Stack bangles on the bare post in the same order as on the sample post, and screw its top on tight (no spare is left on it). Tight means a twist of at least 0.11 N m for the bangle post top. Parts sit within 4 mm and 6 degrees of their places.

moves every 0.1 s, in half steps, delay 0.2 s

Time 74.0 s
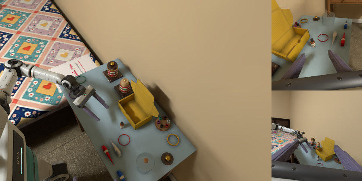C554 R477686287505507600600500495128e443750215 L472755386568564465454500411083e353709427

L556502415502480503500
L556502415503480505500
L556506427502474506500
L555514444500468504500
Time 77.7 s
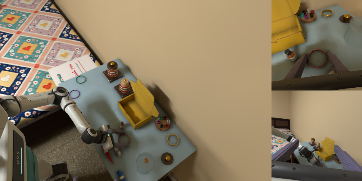C554 R477686287505507600600500495128e443750215 L504775359567571524533500406071e411728401

L489414502500488500500e532448506
L484420531500490500500e508452524
L482438568
L483454593498502501500
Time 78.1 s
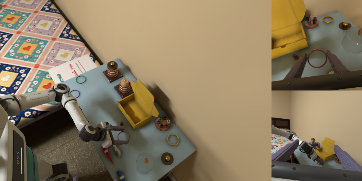C554 R477686287505507600600500495128e443750215 L503761359566570526537500407071e415721402

L487466600500506500500
L488476602500508500500
L488480602501510502500
L489484603501512502500
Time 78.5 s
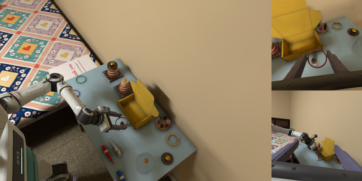C554 R477686287505507600600500495128e443750215 L499750378566571526537500407071e404714414

L492484604500512500500
L492486604499512498500
L494486603500512500500
L495486605502512499500
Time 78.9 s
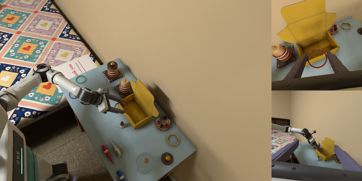C554 R477686287505507600600500495128e443750215 L497746400567571520528500404071e387708425

L497488604502512499500
L499490604500512500500
L506492603500512500500
L514498597502512499500
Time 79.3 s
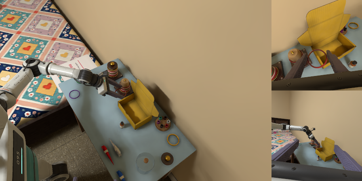C554 R477686287505507600600500495128e443750215 L496743424569571514519500402071e376703429

L521502586502510499500
L525508562503506501500
L524510534503504501500
L516508514
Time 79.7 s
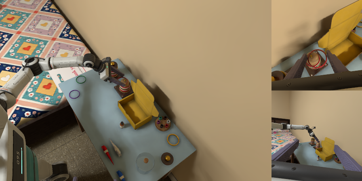C554 R477686287505507600600500495128e443750215 L499743445571571507510499401071e377702428

hold
hold
hold
L502510499499500506500
